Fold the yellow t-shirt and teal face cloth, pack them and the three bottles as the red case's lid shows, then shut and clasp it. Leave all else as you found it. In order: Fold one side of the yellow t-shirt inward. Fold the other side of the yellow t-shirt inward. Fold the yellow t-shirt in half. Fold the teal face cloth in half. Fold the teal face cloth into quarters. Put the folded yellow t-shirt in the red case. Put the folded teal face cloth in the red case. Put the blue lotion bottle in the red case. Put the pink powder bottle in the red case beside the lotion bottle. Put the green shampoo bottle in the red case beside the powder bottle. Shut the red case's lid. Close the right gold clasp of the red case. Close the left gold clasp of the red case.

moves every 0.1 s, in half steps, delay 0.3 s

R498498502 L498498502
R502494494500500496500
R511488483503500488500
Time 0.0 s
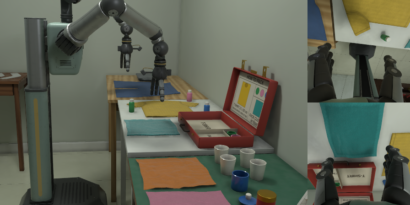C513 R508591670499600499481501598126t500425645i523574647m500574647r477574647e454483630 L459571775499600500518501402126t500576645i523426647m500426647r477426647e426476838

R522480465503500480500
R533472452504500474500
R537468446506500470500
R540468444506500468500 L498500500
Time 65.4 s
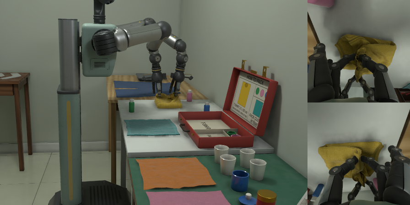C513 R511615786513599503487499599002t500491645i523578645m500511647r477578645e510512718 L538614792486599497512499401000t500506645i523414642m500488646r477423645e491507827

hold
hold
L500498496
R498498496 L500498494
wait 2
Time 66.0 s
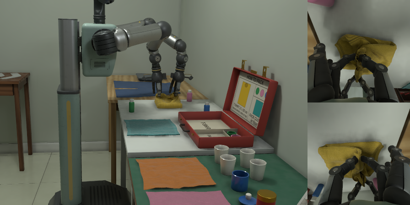C513 R511615786513599503487499599002t500491645i523578645m500511647r477578645e510511718 L538614792486599497513499401000t500506645i523414642m500488646r477423645e491507827

hold
R498500504 L496498506
R497502512504500500500 L495500514
R495504520508500502500 L497504522
R494508526510500503500 L496508526
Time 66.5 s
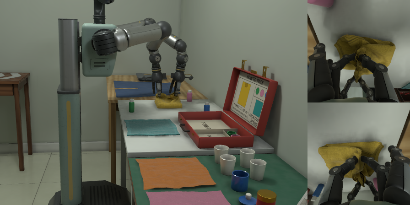C513 R511615786513599503487499599002t500491645i523578645m500511647r477578645e510511718 L539614791486599497512499401000t500506645i523414642m500488646r477423645e491507827

R494512526510500503500 L496512526e495516514
R493514524510500503500 L496514526e495526518
R495516522510500503500 L494516526e497526514
R497518522508498502500 L495518522
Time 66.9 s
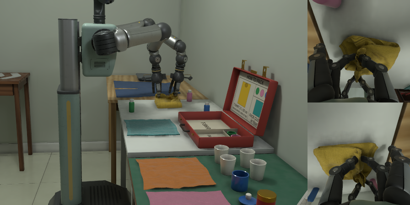C513 R510616791512599508487493599002t500491645i523578645m500511647r477578645e510513718 L538616796486599497512499401000t500506645i523414642m500488646r477423645e490508829

R497516516506498502500 L497516516
R498510508506500502500 L497512510
R498504502
L498500500
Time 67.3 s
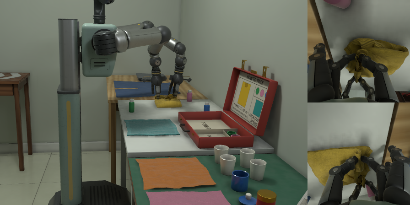C513 R509620797509599514487487598002t500491645i523578645m500511647r477578645e510518719 L537620802486599497513499401000t500506645i523414642m500488646r477423645e489512833

hold
hold
hold
hold
hold
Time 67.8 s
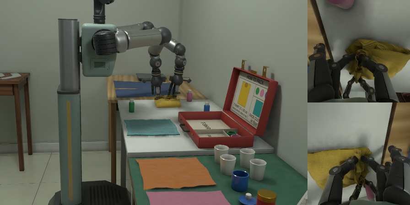C513 R509621798508598516487485598002t500491645i523578645m500511647r477578645e511519719 L537621803486599497513499401000t500506645i523414642m500488646r477423645e488513834

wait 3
R500498500t500507496i500502499m500489495r500502499 L498498500t500486492i500498499m500524488r500497499
R500498502502500500500t500496499i500511494m500500498r500511494 L498496502t500500497i500493495m500509495r500488494
R498498504504500500500t500484500i500518490m500512500r500516491 L498496506t500517500i500489492m500491500r500484491
R496498506506500500500t500480500i500518489m500517500r500519488 L496496508t500522500m500484501r500483489
R498498506506500500500t500480500i500513491m500517501r500517488 L496498508t500524501i500491493m500480502r500486490
R498496506506500500500t500489499i500509492m500509500 L498498508t500515500m500487501r500489492
R498496506506500500500 L498496508t500506500m500495500
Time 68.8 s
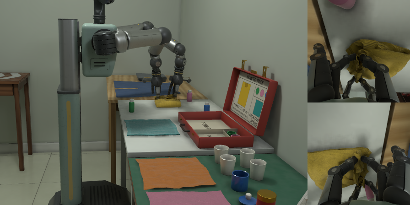C513 R509621799508598517487484598008t500488645i523587641m500513646r477586641e511519719 L537621804486599497512499401003t500510644i523410639m500489645r477414641e488513834

R498496506506498500500t500499500 L498496508i500496497
R498498506506498500500 L498496508i500496497m500501500r500499499
R496498506506500502500 L498496508
R496496504 L498496506i500496496
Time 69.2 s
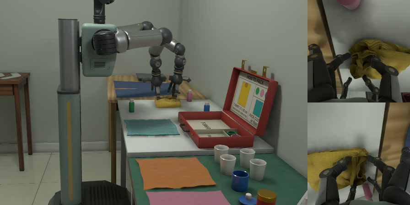C513 R509621801508597522487479597039t500471645i523601631m500528646r477602630e512520718 L537621806486599497513499401041t500530645i523404635m500471646r477398630e487512835

R498496504502500500500 L498498504
Li500496496
R498498498502500500500
Li500496496
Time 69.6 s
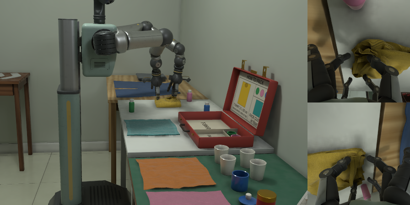C513 R509621802507597525487476596040t500470645i523602629m500528646r477602629e513521716 L537621808486599497512499401040t500530645i523401632m500472646r477398629e486512836

hold
hold
R498486498 L498486498
R498470498 L498468498
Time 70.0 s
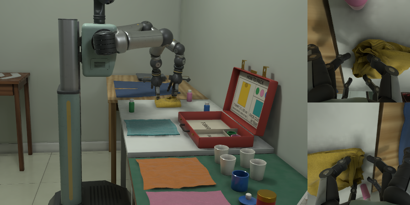C513 R509621803507596526487475596040t500470645i523602629m500528646r477603629e513521716 L537621808486599497513499401040t500530645i523401633m500472646r477397629e486512836

R499450492496500498500 L499448492i500496496
R497434482492500498500 L499434482
R494436462488500499500 L500438464
R496450442486502499500 L503450444
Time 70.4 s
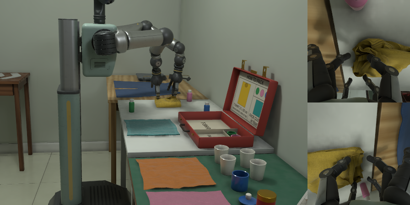C513 R509617802507596526487475596040t500470645i523602629m500528646r477603629e513517716 L537616808486599497513499401040t500530645i523402633m500472646r477397629e485509837

R496464428484502497500e506460474 L508462430i500496496
R493474423484500499500e508466470 L509472424500500498500
R489482423486498501500e512476465 L507480422
R487486421488498503500e514482461 L507484420500500496500
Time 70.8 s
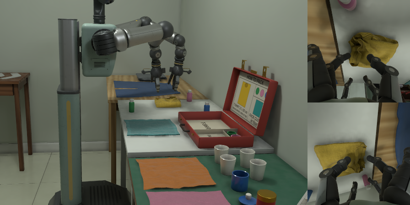C513 R508606795508598518487483598040t500470645i523602629m500528646r477603629e513510713 L537606801487599497513499401040t500530645i523402633m500472646r477397629e486504834

R485490421490500503500 L507490422502498496500i500496496
R483492421490500503500e513480457 L509492420500498494500
R484494431490498501500e502468470 L508494432
R489496451492498501500e497472480 L505496450500500498500
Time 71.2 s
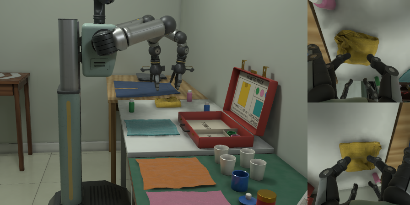C513 R507601778508599508486493599040t500470645i523602629m500528646r477603629e516504705 L540601785488599498513499401040t500530645i523402634m500472646r477397629e490502826

R492498471 L500498472500498498500i500496496
L499498488
R498498498
hold
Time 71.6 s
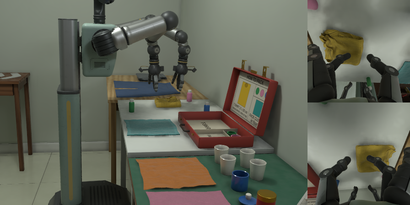C513 R504600763507600502486499599040t500470645i523602629m500528646r477603629e517498697 L542600770491600498514500401040t500530645i523403634m500472646r477397629e495502817

Li500496497
hold
R498500494 L498500494
R497502478 L501502478i500496496
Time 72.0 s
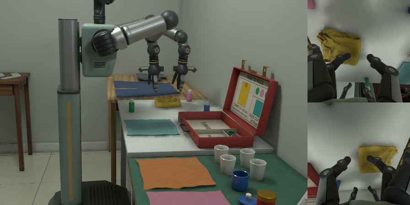C513 R504600763507600501486499599040t500470645i523602629m500528646r477603629e517498697 L542600770492600498514499401040t500530645i523403634m500472646r477397629e495502817

R497504458500500502500 L505502456502500500500i500496497
R496506436502500504500 L506504432
R495506420502500504500 L509506418502500498500
R493506413502500504500e515500423 L509508414502502496500
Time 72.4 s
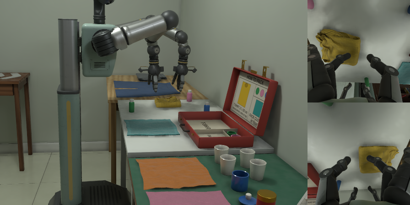C513 R504600761507600501486500599040t500470645i523602629m500528646r477603629e518498695 L542600768492600498514499401040t500530645i523400632m500472646r477397629e496503816

R493508415500500504500 L509508414
R493508417500500504500 L509506414502500498500
R493508419500500504500 L509508416
R493508417500500504500 L509508416502500498500
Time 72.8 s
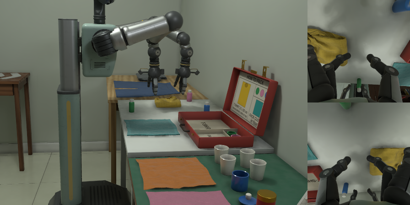C513 R504602745504600503486498599040t500470645i523602629m500528646r477603629e522499680 L545602752492600500514501401040t500530645i523398629m500472646r477397629e501505802

R495508424502500504500e495508418 L507508422502500498500
R496506438e492504433 L506504436502500498500
R497504458 L505502458
R497500484 L499500484500500498500
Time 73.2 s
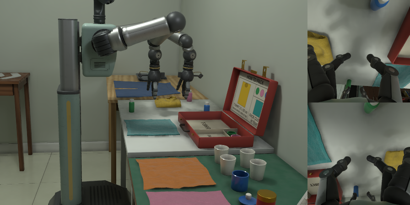C513 R503604727501600503486497599040t500470645i523602629m500528646r477603629e524500663 L548604734493600501514502401040t500530645i523397629m500472646r477397629e504508784

L498500500
R498498504
hold
hold
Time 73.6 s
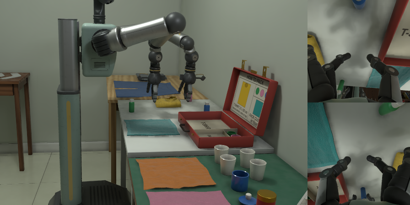C513 R502605717499600504486496599040t500470645i523602629m500528646r477603629e522501652 L549605723494600503514504401040t500530645i523397629m500472646r477397629e504510773

hold
L496498504
R496500504
hold
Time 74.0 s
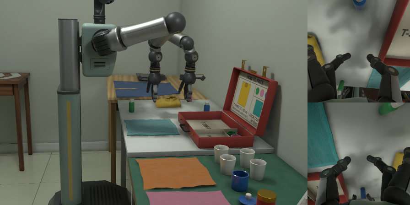C513 R502605717499600504486496599040t500470645i523602629m500528646r477603629e522501652 L549605723494600502514503401040t500530645i523397629m500472646r477397629e504510773

hold
hold
B499499500
R498498502 B497494500
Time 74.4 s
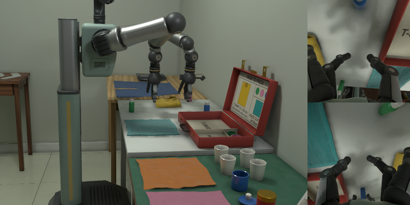C513 R502605717499600504486496599040t500470645i523602629m500528646r477603629e523501652 L549605724494600502514503401040t500530645i523397629m500472646r477397629e504510773

B492484500
B487474500
B482465500
B478457500
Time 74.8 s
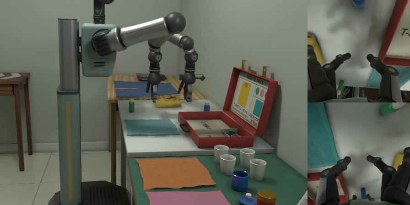C513 R501605715499600503486497599040t500470645i523602629m500528646r477603629e522501649 L548605722494600502514503401040t500530645i523397629m500472646r477397629e503510770

B475451501
B473447501
B471444500
L498500502 B470442500
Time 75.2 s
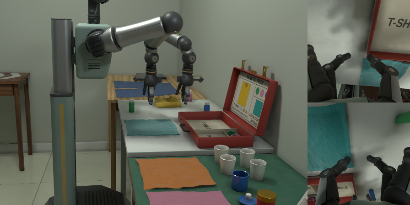C513 R496605698499600503486496599040t500470645i523602629m500528646r477603629e518501636 L543605705494600502514503401040t500530645i523397629m500472646r477397629e499509757

B470441500
B471443500
B472445500
B475451501
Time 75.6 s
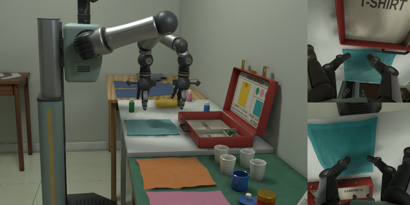C513 R489605671499600504486496599040t500470645i523602629m500528646r477603629e510501610 L536605678494600502514503401040t500530645i523397629m500472646r477397629e491510730

B477456501
B481464500
B486473500
B491483500
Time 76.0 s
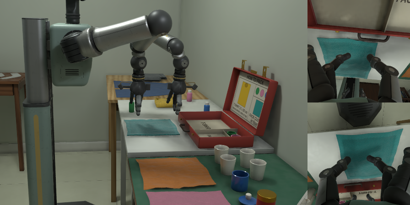C513 R481605646499600504485496599040t500470645i523602629m500528646r477603629e503501584 L528605653494600503514503401040t500530645i523397629m500472646r477397629e484510705

B496492500
hold
hold
R498498500
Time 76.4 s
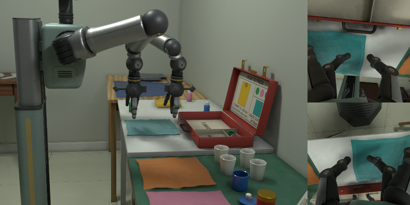C513 R478605635499600504485496599040t500470645i523602629m500528646r477603629e499501571 L525605641494600503514503401040t500530645i523397629m500472646r477397629e479510691

hold
hold
hold
hold
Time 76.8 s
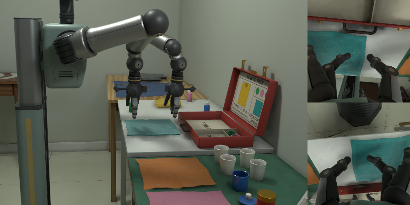C513 R478605636499600504485496599040t500470645i523602629m500528646r477603629e499501570 L525605642494600502514503401040t500530645i523397629m500472646r477397629e479510691

hold
R496524498t500503500m500498500 L500524498t500497500m500502500
R494550494t500503499m500496499r500499501 L504550492i500501501m500504499r500501501
R496562494500502500500t500509498i500499502m500486497r500496504 L504562492t500491498i500505504m500513497r500504503
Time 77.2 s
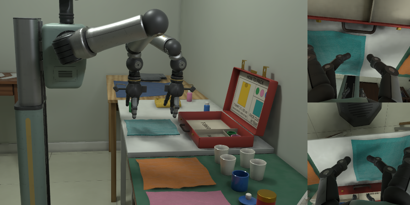C513 R478605635499600504486496599040t500470645i523602629m500528646r477603629e499501570 L525605642494600502514503401040t500530645i523397629m500472646r477397629e479510691

R498562496t500501500i500501500m500499500r500501500 L504560496t500499500i500501500m500501500r500500499
R498562498t500506499i500499502m500493499r500499501 L500562500t500494499i500501501m500508499r500501501
R498554500t500498501i500499500m500505502r500502498e507538514 L498556502t500502501i500497498m500495502r500497498
R498534502i500499500 L496534504
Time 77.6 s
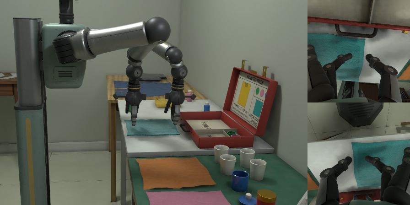C513 R478616634499600504486496599028t500475644i523603629m500521645r477601630e501508571 L526616640494600503514503401029t500525644i523400631m500479645r477400631e480516688

R498510502t500497501i500501499 L496510502i500499499
hold
L496498502500502500500
Rm500501500 L498498502i500498498
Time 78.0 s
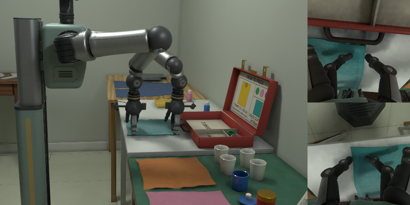C513 R478626634499600503486496599031t500475645i523601630m500523646r477601631e503515573 L526625640494600502514503401031t500525645i523397629m500477646r477397629e480523686

hold
hold
hold
R498498504
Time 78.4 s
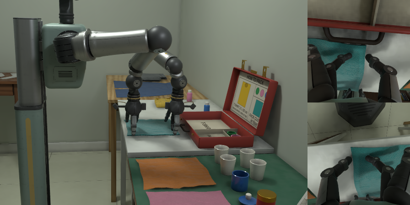C513 R478626633499600504486496599033t500474645i523603629m500525647r477601631e503516573 L526626640494600502513503401033t500526645i523400631m500475647r477397629e480523686

L498498504i500497497
hold
hold
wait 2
R498502502 L496500502
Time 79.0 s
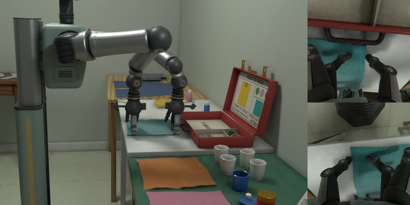C513 R478625634499600504486496599034t500474645i523603629m500525647r477601631e503516573 L526626641494600502513503401033t500526645i523400631m500475647r477397629e480523686

R498504502 L496504502
R498504502 L498504502
R498502502 L498504502
R498502502 L496504502
R498504502 L496504502
R498504502 L498504502
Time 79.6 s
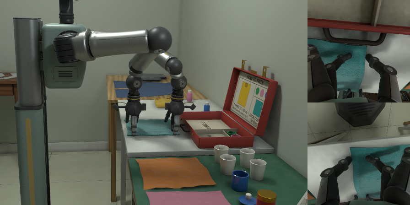C513 R478626634499600504486496599034t500474645i523603629m500525647r477601631e503516574 L526627641494600503513503401033t500526645i523400631m500475647r477397629e480524686

hold
R498504500
Lt500501500
Rt500499500 Lm500499500
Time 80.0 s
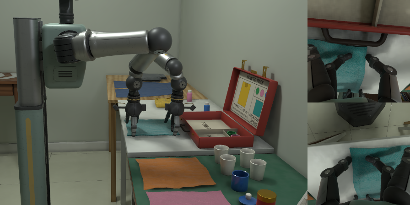C513 R478627634499600504486496599033t500474645i523603629m500525647r477601631e503517574 L526627641494600503513503401033t500526645i523400631m500475646r477397629e480524686

hold
R498502502t500503500m500497500r500502498 Lt500497500i500498498m500503500
R498502504t500504500m500495500 L498504504t500495500m500504500
R498502506 L496504506
R498504506t500505500m500495500 L496502508t500495500m500504500
R498504506t500504500m500495500 Lt500495500m500504500
R498502506t500504500 L498502506t500495500m500503501
R498502506t500505500m500495500 L498504506t500495500m500503501
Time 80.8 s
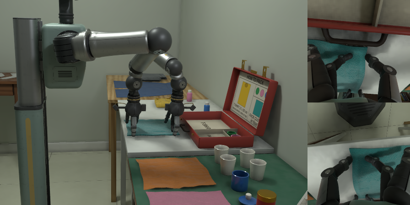C513 R478627634499600504486496599029t500476645i523603629m500522646r477600631e503517574 L526627641494600502513503401029t500524645i523400632m500478646r477397629e481524686

R498504506m500495500 L496504508t500495500m500504501
Rt500505500 L496504508t500495500m500504500
R498504504m500496500 L498502506t500495500m500504500
R498502506t500505500m500496500 L498504506t500495500m500504500
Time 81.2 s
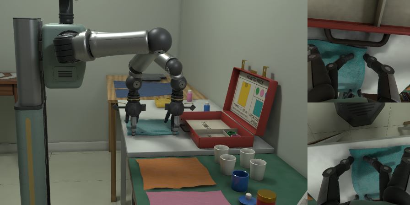C513 R478627635499600504486496599021t500479645i523603629m500518646r477600631e503517575 L526627642494600502513503401021t500520645i523400632m500481646r477397629e481524687

R498504506t500505500m500496500 L496504506t500495500
R498504506t500505500m500496500 L496504508t500495500m500504501
R498504506t500505500m500496500 L498504508t500494499m500504500
Rt500506499m500496500 L498504508t500498499m500505500
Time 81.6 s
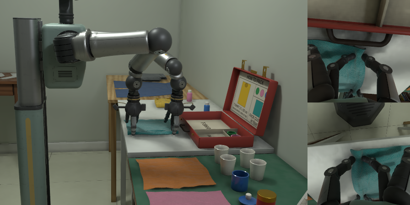C513 R477627636499600504486496599013t500483645i523603629m500514646r477600631e503517576 L526627643494600502513503401013t500515645i523400632m500485646r477397629e481524688

R498504504t500506499m500495500 Lt500497499m500501500
Rt500502499 Lt500490496i500498498m500511495r500501501
R498502504t500506497i500499501m500493497r500502498 Lt500483493i500501501m500521490r500504504
Rt500514494i500495505m500482492r500499501 Lt500478490i500505504m500528485r500508506
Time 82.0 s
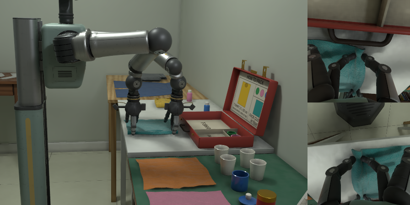C513 R477627637499600503486497599011t500484646i523603629m500512647r477600631e503517577 L526627643494600502513503401011t500515646i523400632m500486647r477397629e481524689

R498504502t500521490i500494505m500474485r500496503 Lt500479490i500506505r500508506
Rt500522490i500494505m500472485r500493505 Li500507505r500506505
Ri500494505r500493506 Li500506504m500523488r500507505
Ri500494505m500477487r500493505
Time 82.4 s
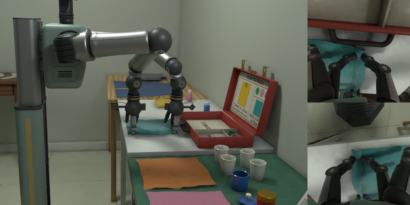C513 R477627637499600504486496599009t500484645i523602630m500510646r477600632e503517577 L526627644494600502513503401006t500513645i523402633m500489645r477401632e481524689

Ri500493505r500493504 Li500505503m500521490r500507504
Rr500493504 Li500506504r500506504
Rr500493504 Li500506504r500507504
Ri500496503r500493504 Lr500506503
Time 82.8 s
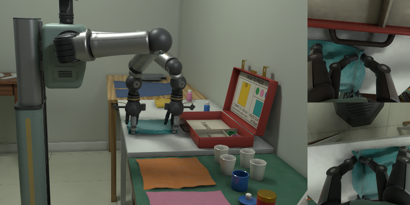C513 R477627637499600504486496599002t500488644i523595636m500507644r477592637e503518577 L526627644494600502513503401002t500512645i523410639m500493643r477409639e481524689

R496496500i500495503r500493504 L496498502i500501500r500503501
R496488502i500496502 L496490504r500503501
R498478506i500499500 L498478508r500503501
R497468512498502500500i500499500 L497468512i500503501r500504502
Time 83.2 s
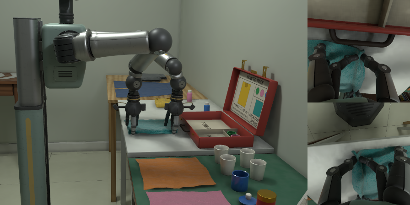C513 R477627637499600504486496599002t500488644i523589640m500507644r477584642e503518577 L526627644494600502513503401002t500512645i523416643m500493643r477417643e481524689

R495462520i500497502 L495460518i500504502
R492460528i500495502 L492458526i500505502
R494464534i500496502 L494464536i500504502
R494470540 L494470540
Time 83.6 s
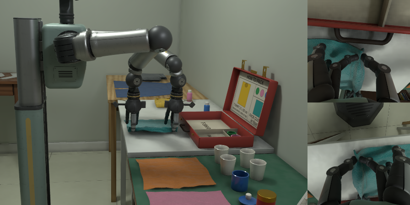C513 R477623638499600503487497599001t500488644i523585642m500507644r477580645e503515578 L526624645494600502513503401001t500513645i523416642m500494642r477420644e481521692

R493476544i500497501 L493474544i500502501
R491480546e497486542 L491480548
R491486548e497490544 L491486548
R491490550e497496544 L491488548
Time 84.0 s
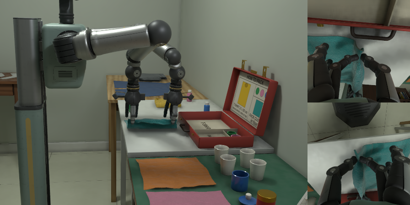C513 R476616645499600503487497599001t500488644i523581644m500507644r477579645e502510584 L525616652494600502513503401001t500513645i523421645m500494642r477422645e481515700

R491494550e495500548 L491494550
R493500550 L491500550
R493504550 L491504550
R491510548 L493508548
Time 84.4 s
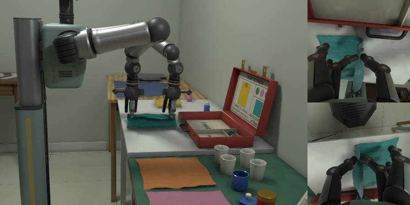C513 R475612655499600503487497599001t500488644i523578645m500507644r477579645e501508593 L523613662494600502513503401001t500513645i523422645m500494642r477422645e480511710

R491514546 L493514546
R493518544 L491518544
R494522540 L493520542
R494524534 L494524536
